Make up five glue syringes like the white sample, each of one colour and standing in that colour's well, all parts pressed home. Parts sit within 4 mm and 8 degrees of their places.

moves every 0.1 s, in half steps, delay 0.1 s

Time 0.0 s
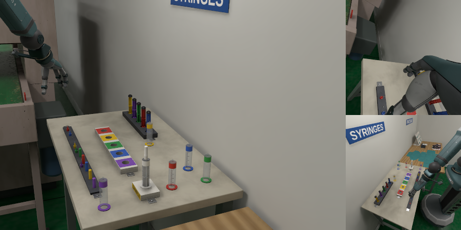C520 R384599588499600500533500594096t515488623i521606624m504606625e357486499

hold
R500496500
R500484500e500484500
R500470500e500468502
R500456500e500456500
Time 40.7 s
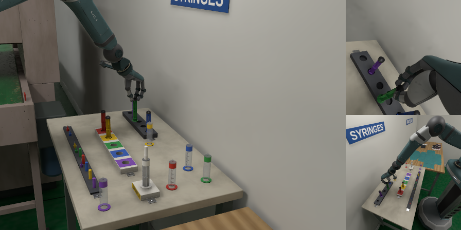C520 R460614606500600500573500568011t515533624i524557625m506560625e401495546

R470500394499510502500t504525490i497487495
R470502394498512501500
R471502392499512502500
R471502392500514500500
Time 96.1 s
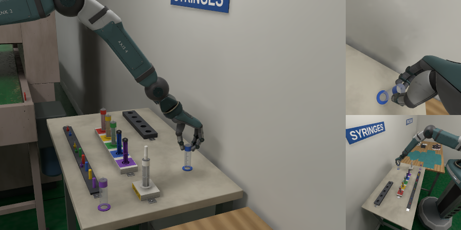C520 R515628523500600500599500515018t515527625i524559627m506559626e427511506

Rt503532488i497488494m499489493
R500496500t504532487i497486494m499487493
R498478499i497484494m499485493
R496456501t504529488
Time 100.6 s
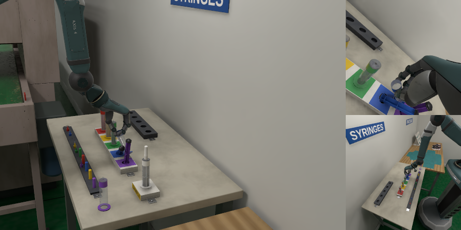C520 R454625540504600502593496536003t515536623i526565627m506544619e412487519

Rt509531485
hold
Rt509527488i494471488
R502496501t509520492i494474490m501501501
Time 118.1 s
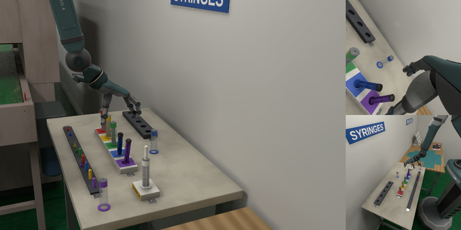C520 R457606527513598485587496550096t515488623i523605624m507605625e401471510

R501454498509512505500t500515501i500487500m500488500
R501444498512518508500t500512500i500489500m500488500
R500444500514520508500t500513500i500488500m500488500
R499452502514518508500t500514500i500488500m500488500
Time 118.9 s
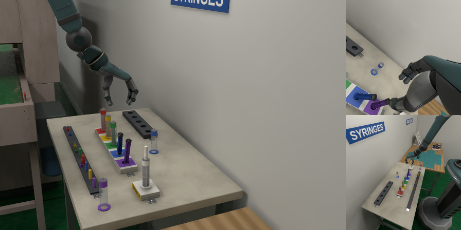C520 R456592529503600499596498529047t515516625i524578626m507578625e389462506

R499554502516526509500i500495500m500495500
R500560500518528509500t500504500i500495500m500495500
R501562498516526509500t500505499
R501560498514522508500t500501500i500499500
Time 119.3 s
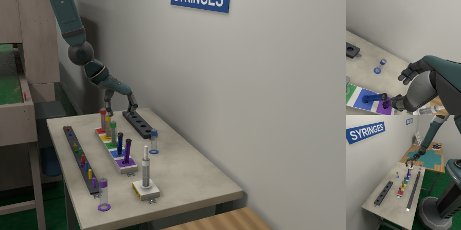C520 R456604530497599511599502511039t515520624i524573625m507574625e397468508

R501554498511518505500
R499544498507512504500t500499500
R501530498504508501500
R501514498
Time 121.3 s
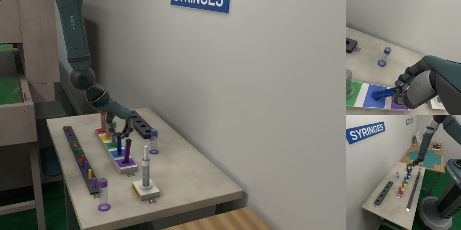C520 R456621531495598520600505500015t515527624i524557626m507558626e411483512

Rt501513497i499496498m500497498
Rt501511497i499495498m499496498
R498500501498498499500i499494498m499495498
R494498505496492499500
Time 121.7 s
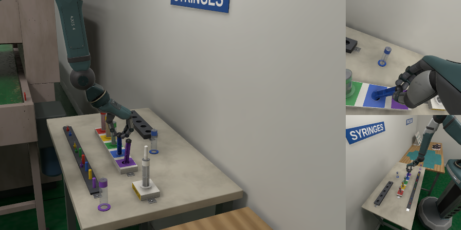C520 R456621531495598519600505500013t516531624i524558625m506559625e411483512

R491496510494488498500
R493496517493484496500
R494494519491480495500
R496494522489476495500
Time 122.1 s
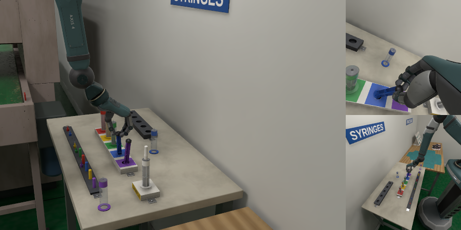C520 R454621533495599514600503509012t516531624i524558625m506558625e410482513

R495496524489476495500
R495496524489478495500
R496496522491480495500
R496496520491482495500
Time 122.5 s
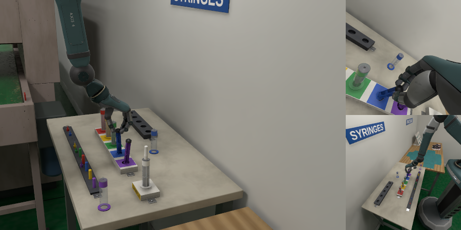C520 R454620537498600506597501526012t516531624i524558625m506558624e409481516

R497496518493484496500
R498496514494488498500
R497498510496492499500
R499498504
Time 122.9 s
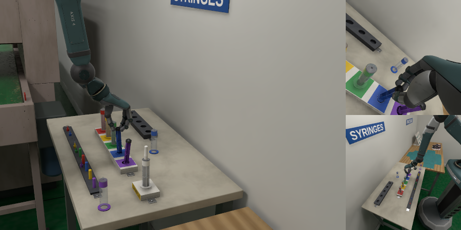C520 R453619540499600500593500536012t516531624i524557625m506558624e408481518

R499498502
Rt499510497m500497499
hold
Rt500515495i498492497m500495498
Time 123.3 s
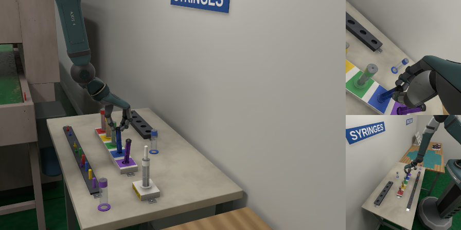C520 R453619540500600500593500536012t516531624i524557625m506558624e408481518

Rt501523492i497488495m500491496
R500496500t502525491i497487495m500490496
R500492500m500489496
R500490500
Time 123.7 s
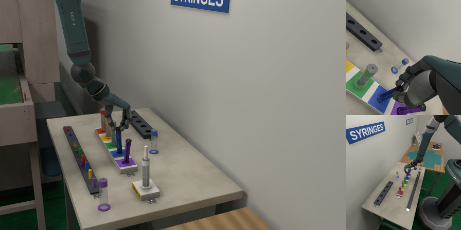C520 R453619540500600500593500536011t515532624i523557625m506558625e408481518

R499488502
Rm499488494
hold
R500500500
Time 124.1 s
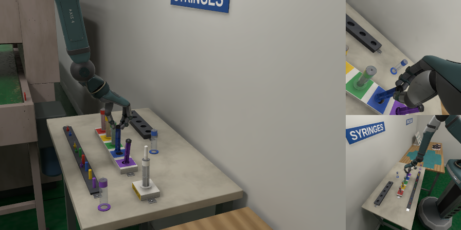C520 R453617540500600500593500536011t515532624i523557625m507558625e407480518

hold
hold
R500498500493488496500
R501498502486478492500
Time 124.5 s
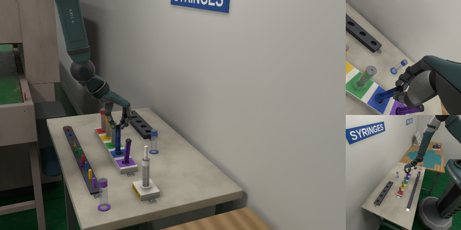C520 R453617540500600500593500537011t515532624i523557625m506558625e407480518

R501498502489482495500
hold
hold
hold
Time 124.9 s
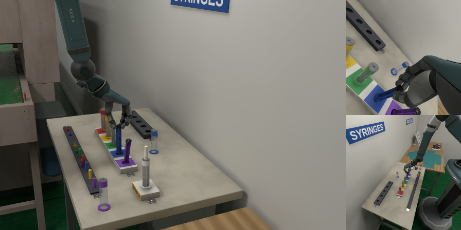C520 R454617540504600493589500546011t515532624i523557625m506558625e406479518

R500502500
R502504501501498498500
R502506501
R500506500500500500500
R500506500
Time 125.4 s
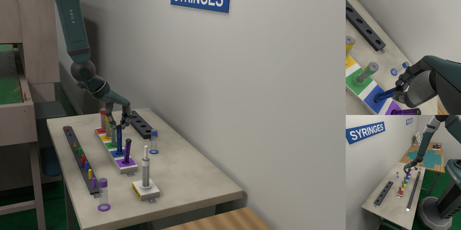C520 R454618540505600493588499547011t515532624i523557625m506558625e407480518

R500508500
R500512500
R500512500
R498510499t504524490
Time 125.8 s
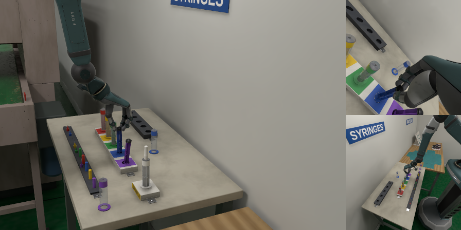C520 R454619540504600493588499547011t515532624i523556625m506558625e408481519

hold
hold
hold
R498512499
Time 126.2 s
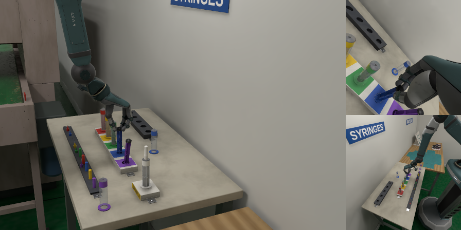C520 R454620540504600494588499547010t515532623i523556625m506558625e408482519

R498514499
R498516499
R498514499
hold
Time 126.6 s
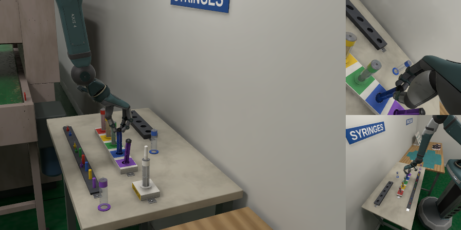C520 R454621540504600494588499547010t515532623i523556625m506558625e409483519

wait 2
R501510498
hold
R500512500
R498512499
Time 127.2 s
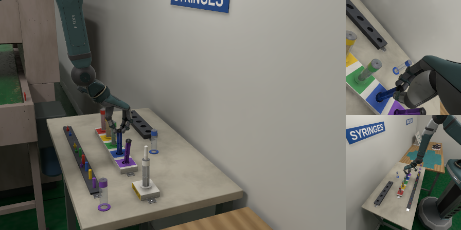C520 R454621540504600494588499547010t515532623i523556625m506558625e409483519

R498512499
R498512499
hold
R500510500
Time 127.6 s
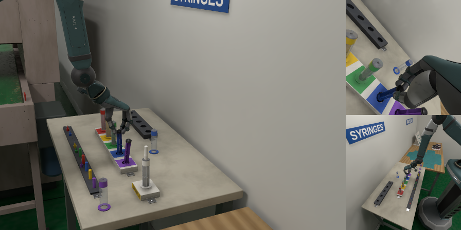C520 R454622540504600494588499547010t515532623i523556625m506558625e410484519

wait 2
R498504499t503518494i498491496m499491496
R498500499t501506499i499497499m500497499
Rt500499500i500501500m500501500
Rt500497500i500503500m500503500
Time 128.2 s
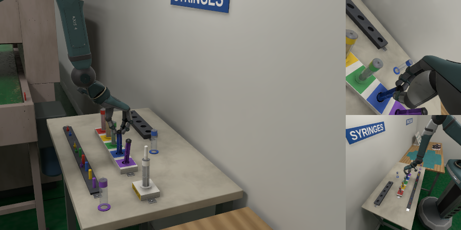C520 R454622540504600493588499547011t515531624i523557625m506558625e409484519

Rt500496500i500505500m500505500
R500498500t500489500i501515500m500514500
R500480500t500491501i500515500m500513500
R501462496t500495500i500509500m500508500
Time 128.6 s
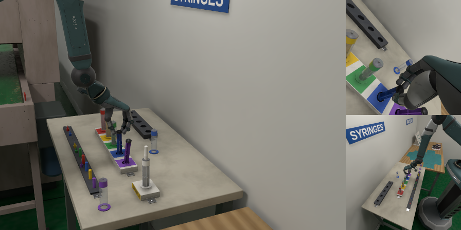C520 R454622540504600493588500547022t515526624i524563625m506564625e409484519

R509454482502508501500
R519460464504516501500t500501500
R531474444505524504500
R537490431507530504500
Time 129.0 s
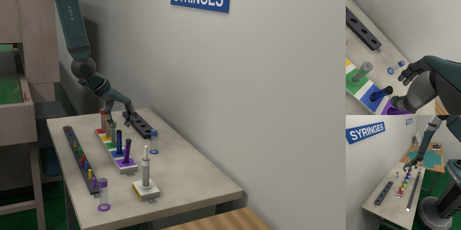C520 R456614537504600495591499542036t515521624i524572625m506572625e405477515

R537500431507528504500
R530508440506524502500
R520516458504516501500
R512520474502508501500
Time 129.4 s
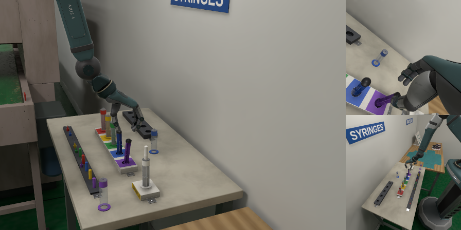C520 R462613524500600499597500523036t515522624i524572625m506572625e408477508

R506514487
hold
hold
R500500500500500500500
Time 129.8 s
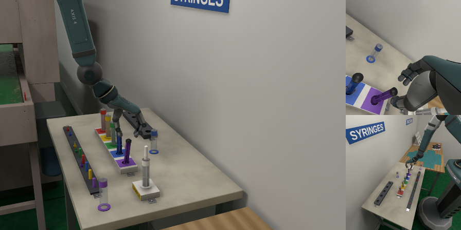C520 R464616521500600500598500519036t515522624i524572625m506572625e410480506

R500504500t500505500i500495500m500495500
R498518499
R498530499
R500530500t500504500i500495500m500495500
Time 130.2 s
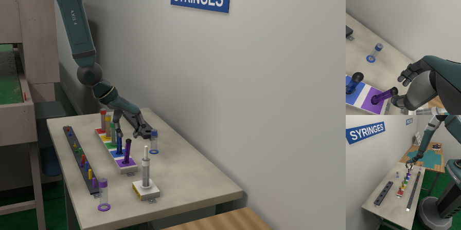C520 R464618521500600500598500519029t515525624i524569625m506569625e411481506

R500522500t500504500i500495500
R500510500i500495500m500495500
Rt500504500i500495500m500495500
Rt500504500i500495500m500495500
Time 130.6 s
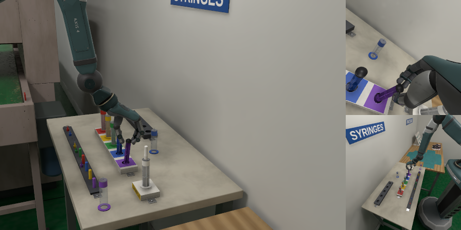C520 R464622521500600500598500519020t515529624i524563625m506564625e414485507

Rt500504500i500499500m500495500
Rt500499500i500499500m501500500
Rt500504499i500497499m500498499
Rt501509497i499494498m500496498
hold
R498500499t501509497m500495498
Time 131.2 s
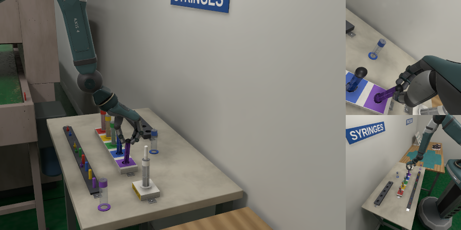C520 R464622521500600500598500519013t515532624i524560625m506560625e414485507

R496500501i499495499
R491502504500498500500
R488502507t501509498
R488502507500498500500t501510497i499494498
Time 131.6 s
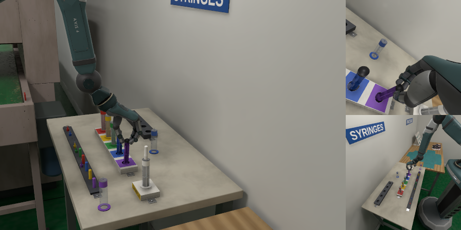C520 R463622521500600500598500520012t515532624i524560626m506560625e414485507

R490502505500498500500t501511497m500495498
R493504504t501513496i499493498
Ri499494498
hold
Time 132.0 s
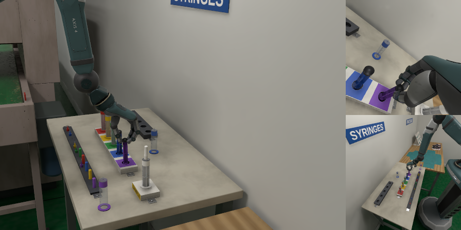C520 R461623522500600500598500521012t516532624i524559625m507559624e413484508

hold
Rt501510498i499496499m499497499
Rt500503500i500499500m500499500
Rt500499500i500501500m500501500
Rt500497500i500503500m501503500
Rt500495500i500505500m500505500
Rt500487499i501515499m500514500
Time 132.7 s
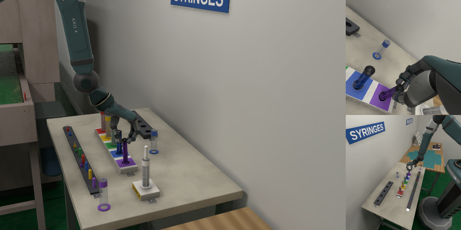C520 R461623522500600500598500521016t515530624i524561625m507561624e413484508

Rt500490500i500513500m500514501
Ri500509500m500509501
Rt500498500i499502500
hold
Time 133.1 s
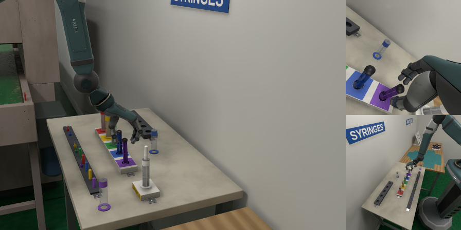C520 R461623522500600500598500521040t515520624i524574625m507574625e413485508

R500496500
R500480500
R503466505
R516470523500496500500
R532484547500490500500
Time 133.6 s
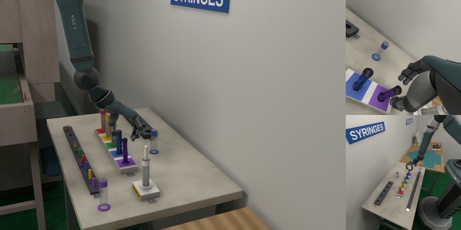C520 R461619522500600500598500521039t515520624i524574625m507574625e411482508

R548494570500486500500
R557498583500486500500
R559500590500486500500
R557502590500486500500
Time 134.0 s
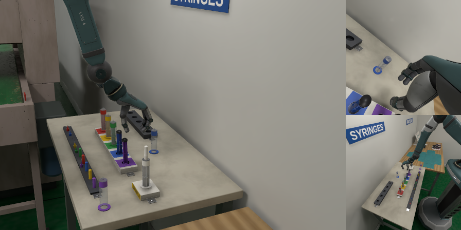C520 R470617535500600500596500529039t515520624i524574625m507574625e411483513

R553504582501488498500
R546506570501492498500
R532512549501494498500
R517516528
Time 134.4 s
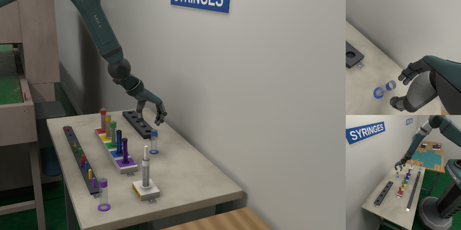C520 R482618552500600500593500537039t515520624i524574625m507574625e413490521

R507512512
R501504504500500500500
hold
R500500500
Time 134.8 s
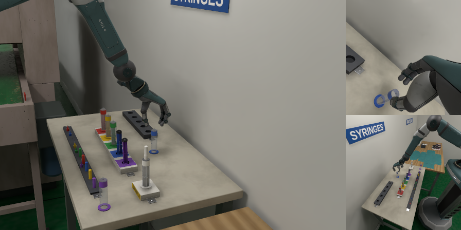C520 R484620556500600500592500539039t515520624i524574625m507574625e415494523

hold
R499496496
R498490491500502500500
R500496492
R500506494
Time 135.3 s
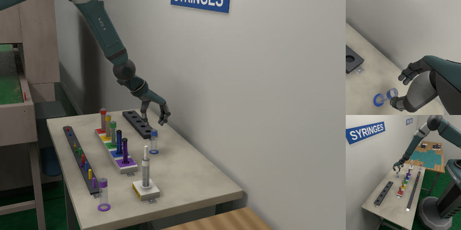C520 R484619555500600500592500538039t515520624i524574625m507574625e415493522

hold
hold
R500500500
hold
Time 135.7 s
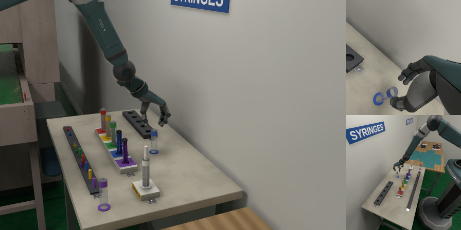C520 R484620554500600500592500538039t515520624i524574625m507574625e415493522

R500504500t500505500i500496500m500495500
R500522500
R501538498m500495500
R501538498t500504500i500496500m500495500
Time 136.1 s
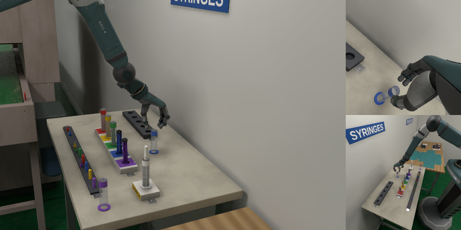C520 R484623554500600500592500538032t515524624i524570625m507570625e416495522

R500528500t500503500i500496500m500495500
R500514500t500503500i500496500m500495500
Rt500503500i500496500m500494500
Rt500503500i500496500m500494500
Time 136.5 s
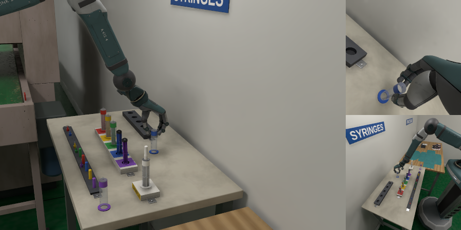C520 R484628554500600500592500538024t515527624i524566625m507565626e418499523

Rt500504500i500496500m500494500
Rt500499500i500496500m500499499
Ri500496500m500500499
Ri500496500
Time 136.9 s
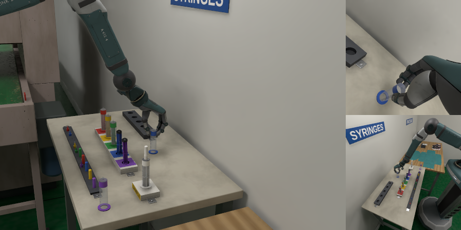C520 R484628554500600500592500538019t515527625i524562625m507561626e418499523

Rt500506499i500499500m500497499
R500496500t501517496i499495498m499492497
R500474500
R496448499501502498500t501517495i498493497m499492497
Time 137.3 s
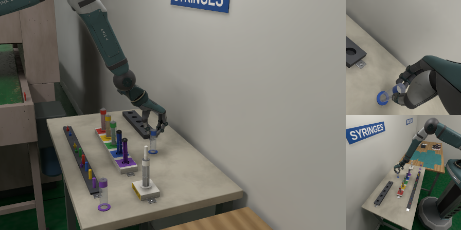C520 R484627554500600500592500538016t515529624i524561625m506560625e418499523

R489420495t502519494i498491497m500491496
R478402489501502498500t502520493i498490496m500490495
R461400483t502522492i499489496m500489495
R443410473501502498500t502524491i498488495m499488494
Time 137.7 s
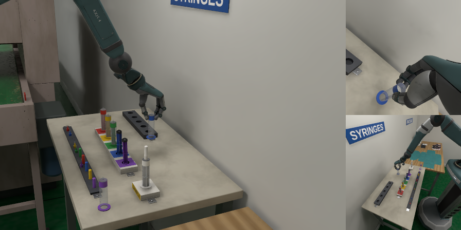C520 R481610552501600501593498537015t516530624i523561625m507560625e411487520

R427430464t502527489i498487495m499486493
R414450458500502500500t503528489i497486495
R412474458500502500500
R419492462500502500500
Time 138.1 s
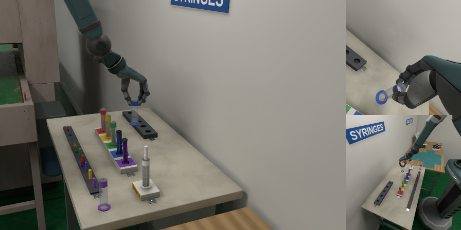C520 R465596545503600502593497536015t516530624i524560625m507560625e398470514

R441506473500502500500
R466512482t502525490i498488495m498487494
R484510491t502522492i498489496m498488495
Rt501519494i498490497m499490496
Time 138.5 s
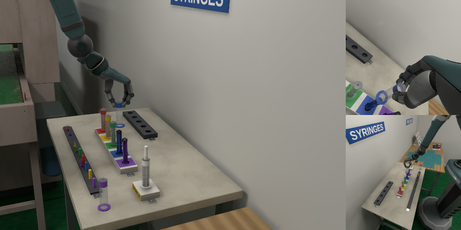C520 R454597540503600502594496535015t516531624i524561625m506560625e393466512

hold
Rm500490495
R500502500
R500504500498498499500
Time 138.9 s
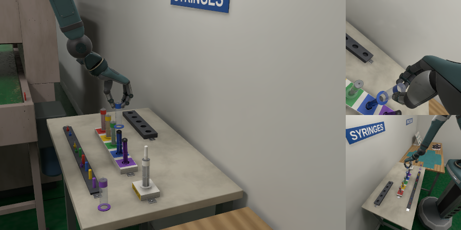C520 R454598540503600502594496535015t516530624i523561625m506559625e393466512

R500506500496496499500
R502508501
R502510501
R500512500
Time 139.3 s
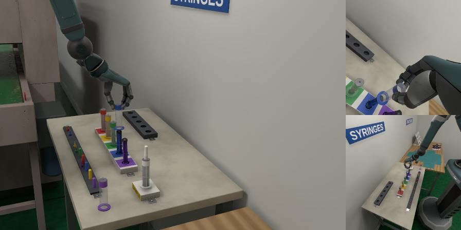C520 R454599540503600500593497537015t516530624i523560625m506559625e394467512

R500514500
R500514500
R500512500
R500512500
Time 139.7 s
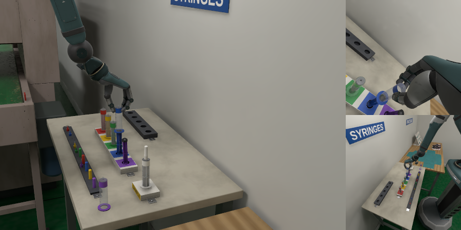C520 R454602540503600500593497537015t516530624i523560625m506559625e396468513

R500512500
R500508500
hold
hold
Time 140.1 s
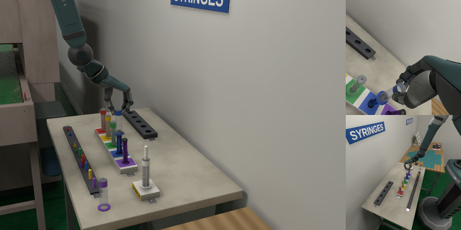C520 R454604540503600500593497537015t516530624i523560625m506559625e398470514

R498506499t501523492i499489496m500489495
R498518499t501525491i498488495
R500534500m499488494
R500546500
R500550500
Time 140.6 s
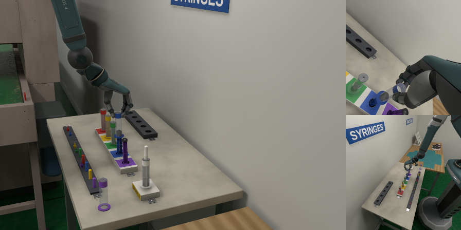C520 R454608539503600500593497537015t515530624i524560625m507559625e400473515

R498550499
R500542500
R500534500
R499530498t503527489i498488495m500487494
